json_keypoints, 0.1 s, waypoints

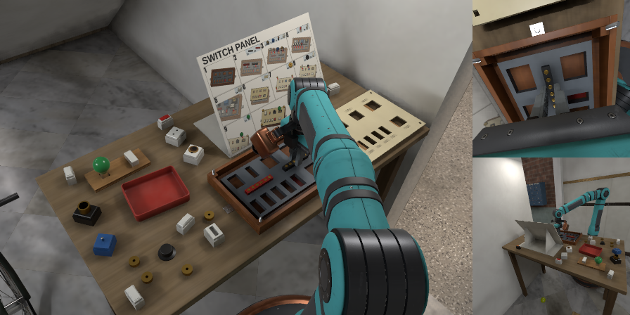R 419 -233 878, 0 0 -100, -100 -10 0, 13. Base. Camera -144 350 1710, 57 -39 -72, -55 -84 2
{"arm": {"points": [418.7, -233.6, 997.8, 435.0, -231.9, 877.8, 402.2, -235.1, 877.8]}, "base": [0.0, 0.0, 0.000]}

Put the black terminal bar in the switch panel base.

{"arm": {"points": [418.4, -233.1, 992.9, 431.7, -231.6, 872.8, 404.8, -234.2, 872.9]}}
